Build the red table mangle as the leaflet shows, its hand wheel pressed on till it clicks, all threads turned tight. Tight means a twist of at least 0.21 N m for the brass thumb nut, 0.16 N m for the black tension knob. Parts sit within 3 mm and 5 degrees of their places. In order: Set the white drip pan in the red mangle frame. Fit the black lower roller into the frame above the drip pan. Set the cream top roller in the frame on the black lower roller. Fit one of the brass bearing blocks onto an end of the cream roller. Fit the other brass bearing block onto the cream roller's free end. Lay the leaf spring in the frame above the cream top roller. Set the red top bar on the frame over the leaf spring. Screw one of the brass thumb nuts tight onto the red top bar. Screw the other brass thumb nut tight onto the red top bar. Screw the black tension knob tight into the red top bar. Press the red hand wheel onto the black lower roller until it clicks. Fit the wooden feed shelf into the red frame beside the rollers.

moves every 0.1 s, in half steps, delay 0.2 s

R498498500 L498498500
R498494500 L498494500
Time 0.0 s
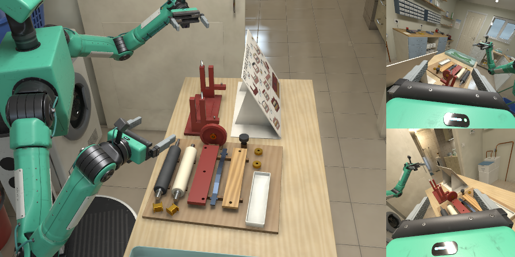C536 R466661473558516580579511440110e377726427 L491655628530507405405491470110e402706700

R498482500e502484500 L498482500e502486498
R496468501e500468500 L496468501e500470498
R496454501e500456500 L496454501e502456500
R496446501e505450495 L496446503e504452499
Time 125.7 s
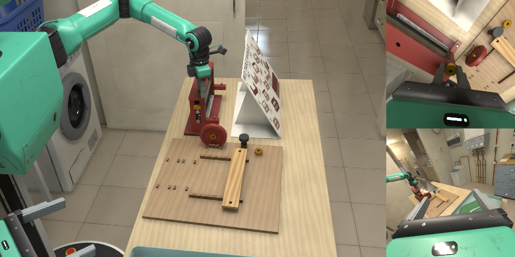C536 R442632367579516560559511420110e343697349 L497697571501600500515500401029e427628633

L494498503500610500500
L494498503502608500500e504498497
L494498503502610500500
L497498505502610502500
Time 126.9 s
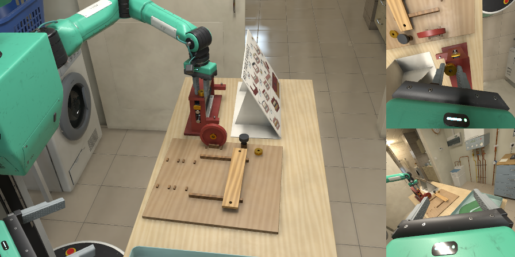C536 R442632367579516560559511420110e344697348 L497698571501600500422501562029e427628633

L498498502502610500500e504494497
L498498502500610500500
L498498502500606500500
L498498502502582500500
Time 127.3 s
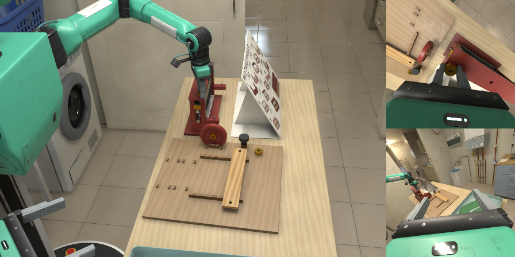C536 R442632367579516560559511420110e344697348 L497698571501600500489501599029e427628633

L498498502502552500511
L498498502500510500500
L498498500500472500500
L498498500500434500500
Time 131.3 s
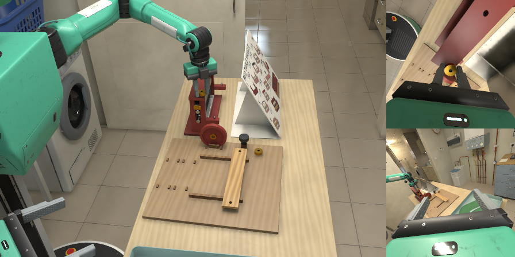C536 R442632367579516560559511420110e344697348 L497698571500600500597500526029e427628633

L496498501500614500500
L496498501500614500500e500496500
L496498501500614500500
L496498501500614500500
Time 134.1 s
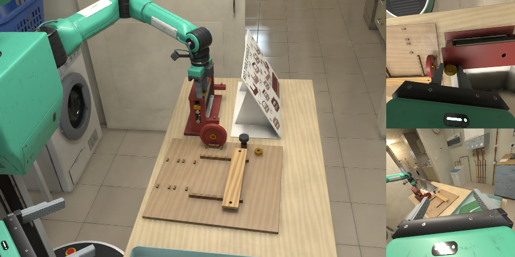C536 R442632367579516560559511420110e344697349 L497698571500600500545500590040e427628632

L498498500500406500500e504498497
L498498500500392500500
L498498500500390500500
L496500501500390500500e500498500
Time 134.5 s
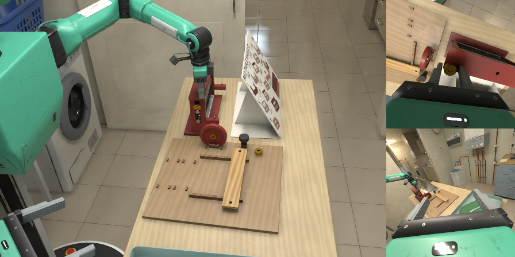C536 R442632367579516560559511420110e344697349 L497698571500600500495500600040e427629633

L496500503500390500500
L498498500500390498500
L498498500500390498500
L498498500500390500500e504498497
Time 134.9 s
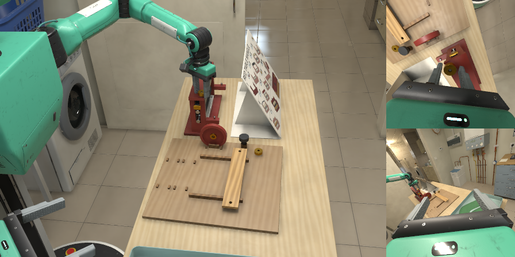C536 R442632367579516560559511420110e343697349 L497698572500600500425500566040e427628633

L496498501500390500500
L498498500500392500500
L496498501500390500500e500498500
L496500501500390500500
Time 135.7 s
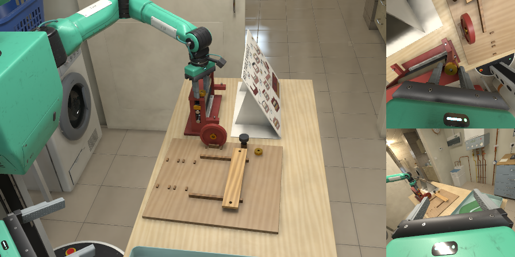C536 R442632367579516560559511420110e343697349 L497698571500600500436500423040e427629633

L498498498500392498500
L498498498500392500500
L498498500500390500500e504498497
L498500500500390500500
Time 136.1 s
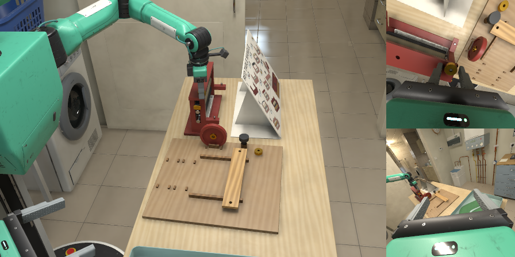C536 R442632367579516560559511420110e343697349 L497698571501600500509499400040e427629633

L498498500500390500500
L498498500500390500500e504498497
L498498500500394500500
L498498500500418500500
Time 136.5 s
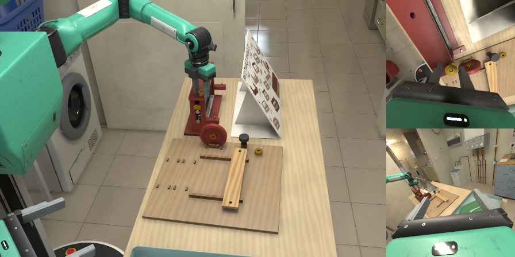C536 R442632367579516560559511420110e343697349 L497698571501600500578499437040e427629633

L500498500500446500500
L498500500500472500500
hold
L498498500
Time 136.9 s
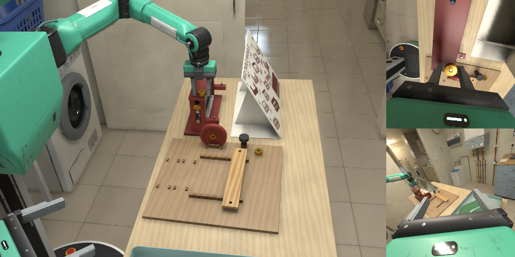C536 R442632367579516560559511420110e343697349 L497698571501600500599499485040e427629633

hold
L498498500
hold
L498498500500508500478
L498498500500524500500
L496498501500552500500
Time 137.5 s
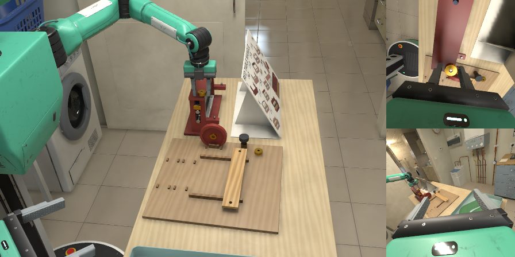C536 R442632367579516560559511420110e343697349 L497698571500600500599499486037e427629633

L496498501500582500500e502492498
L496498501500600500500
L496498501500608500500
L496498501500610500500
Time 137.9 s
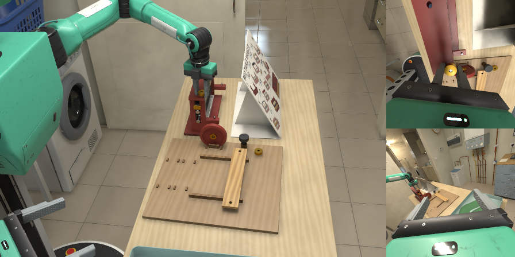C536 R442632367579516560559511420110e344697349 L497698571500600500584499445029e427628633

L494498501500610500500
L494498503500608500500e500498500
L494498503500608500500
L494498503500608500500
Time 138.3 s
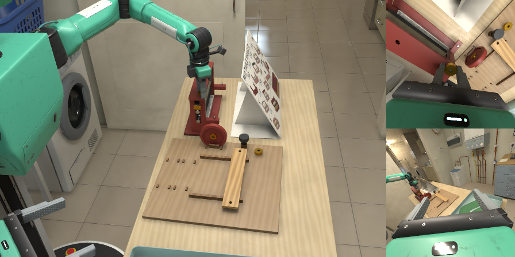C536 R442632367579516560559511420110e344697348 L497698571501600500511500401029e427629633

L496498503500608500500
L496498503500610500500e504498497
L496498503500610500500
L496498503502608500500
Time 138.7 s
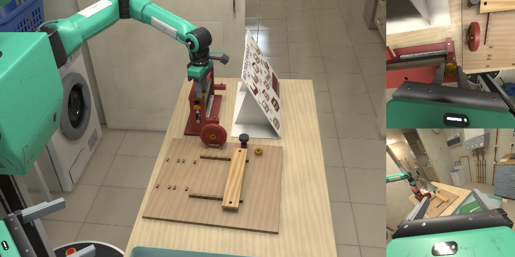C536 R442632367579516560559511420110e344697349 L497698571501600500445500416029e427629633

L497498505502608500500
L497498505500600500500e502494498
L497498505500584500500
L497498505502568500500
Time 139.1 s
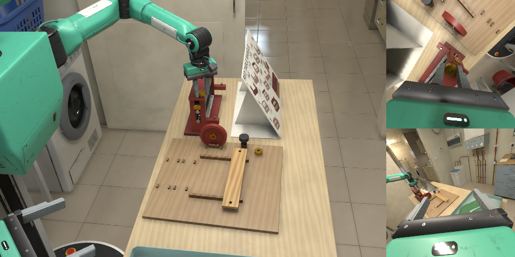C536 R442632367579516560559511420110e343697349 L497698571500600500402500480029e427629633

L497498505502554500500
L496498503500546500500
L496498503500544500500
L496498503500544500500
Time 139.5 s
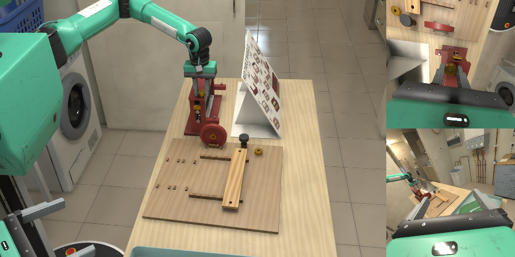C536 R442632367579516560559511420110e344697348 L497698571500600500403501526029e427628633

L497498505500544500500
L497498505500544500500
L499498504500544500500
L498498502500538500500
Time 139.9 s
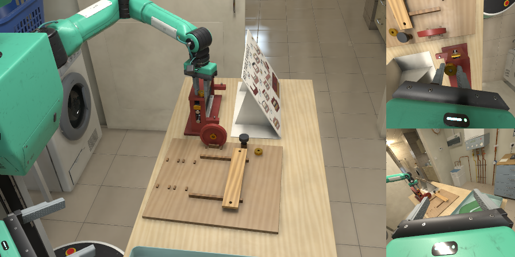C536 R442632367579516560559511420110e344697348 L497698571500600500416501555029e427629633

L498498502500528500500e504492497
L496498503502520500500
L496498503502516500500
L496498501500514500500
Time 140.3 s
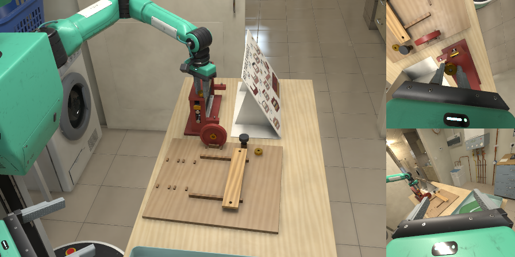C536 R442632367579516560559511420110e344697348 L497698571500600500432501573029e427628633

L496498501500514500500
L496498503500522500500
L496498503500534500500
L496498501500534500500
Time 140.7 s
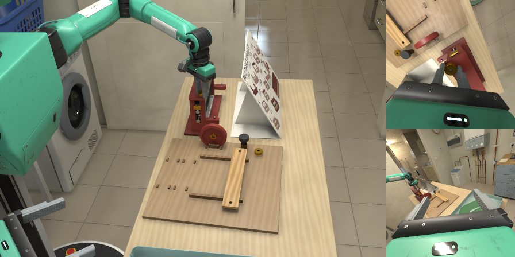C536 R442632367579516560559511420110e344697348 L497698571501600500442501582028e427628633

L496498501500526500500
L498498500500490500500
hold
L498498502
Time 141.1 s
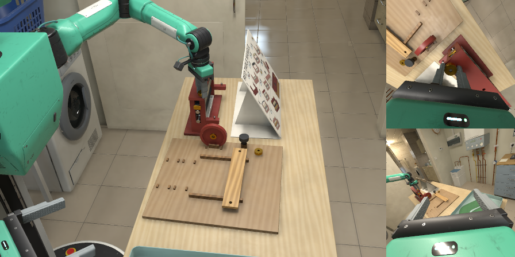C536 R442632367579516560559511420110e344697348 L497698571501600500456501590028e427628633

hold
hold
L498498502500498500514
L498496502
hold
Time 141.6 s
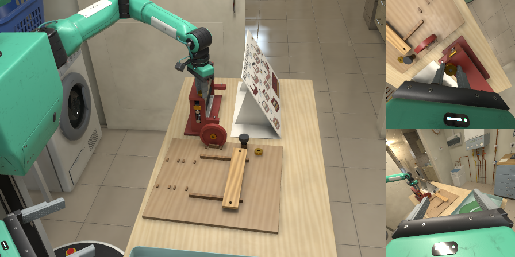C536 R442632367579516560559511420110e344697348 L497698571501600500449501586029e427629633

hold
hold
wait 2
L498480500
L500460498500496500500
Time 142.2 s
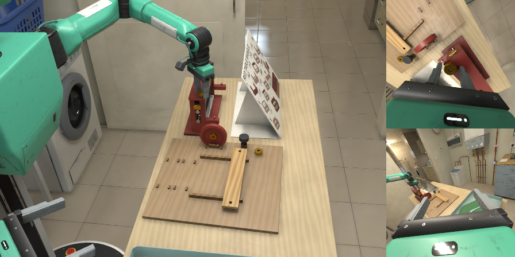C536 R442632367579516560559511420110e344697348 L497698571501600500449500586042e427628633

L504448485500480500500
L512452472500458500500
L523468454500430500500e542482471
L533488440498408500500e555486461
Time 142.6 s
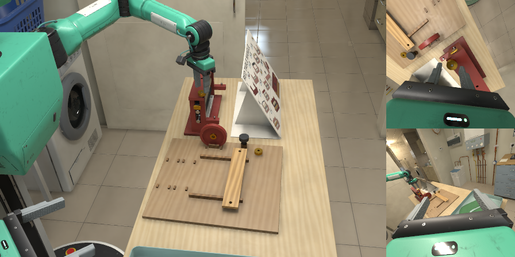C536 R442632367579516560559511420110e344697348 L498690569501600500441501580042e428627632

L544504433498398500500e563490452
L552518431500396500500e570498443
L563534438500408498500e573504434
L574548442500422498497e570512431
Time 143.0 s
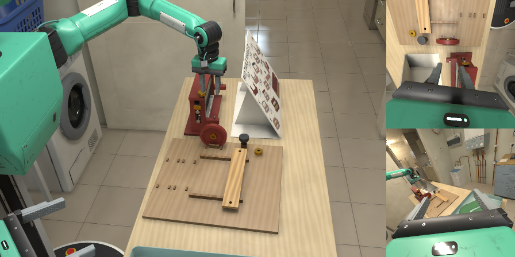C536 R442632367579516560559511420110e344697348 L506688557500600499404500528042e438624625

L581558449500432498500e569520425
L582560451500440500500e565528421
L582562453500442498500e562528416
L580562455500442498500
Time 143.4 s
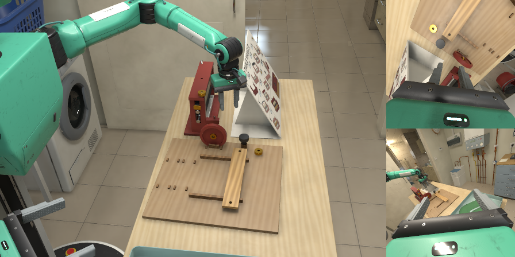C536 R442632367579516560559511420110e344697348 L522699545500600500404500472039e453626610

L575558458500446498500
L565556464500454498500
L547550475499466496500
L528542486499478496500
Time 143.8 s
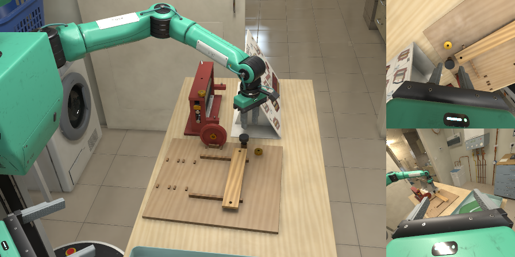C536 R442632367579516560559511420110e343697349 L540713534499600500425499434039e467635588

L514534496500490498500
L506526499500496500500
L502520502
L502514500
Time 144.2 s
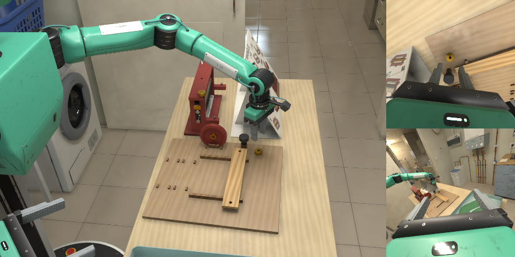C536 R442632367579516560559511420110e343697349 L544720532500600499432500427039e469639583

L498510502500500498500
L498506502
hold
hold
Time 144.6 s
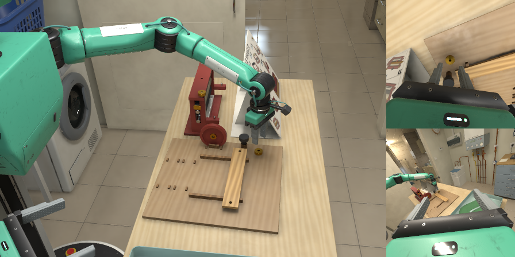C536 R442632367579516560559511420110e343697349 L545723532501600499432500426039e470641581

hold
L498516502
L496534503
L496554503
L498560502
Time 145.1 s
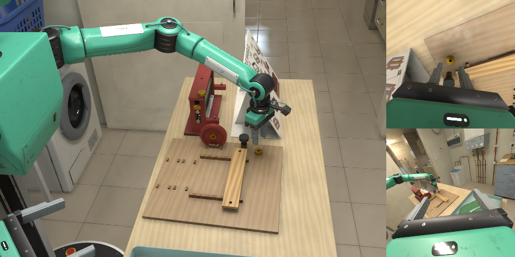C536 R442632367579516560559511420110e343697349 L545725532501600499432500426039e470642581

L498554500
L498534500
L498514502
hold
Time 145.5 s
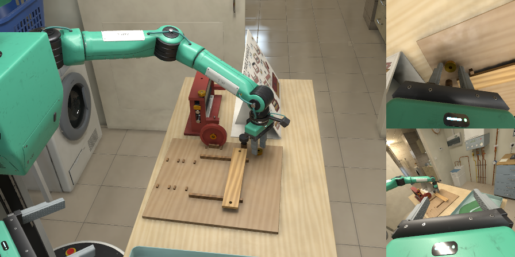C536 R442632367579516560559511420110e343697349 L545737532500600499432500426039e470648578

hold
L498498500500498500479
hold
hold
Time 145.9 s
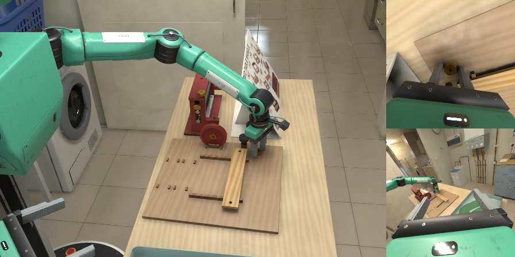C536 R442632367579516560559511420110e343697349 L545739532501600499432500426039e470650578

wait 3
L498480502
L498458502
L498428502
L496406503
